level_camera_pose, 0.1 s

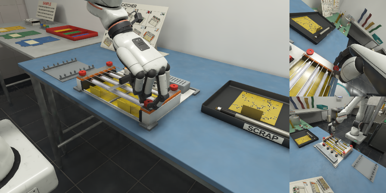R 15 298 490, 0 100 1, 77 0 -64, 17, tips 21 47 176, 33 85 177, 8 84 177, -14 60 80, -31 59 72. Base. Camera 380, 1 50 86, 100 -1 0
R504575373500600501577500436017t500500500i500500500m500500500r500500500l500500500 B500500500

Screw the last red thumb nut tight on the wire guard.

R504574372499600499544500410002t502520494i498492497m500493498l501500500
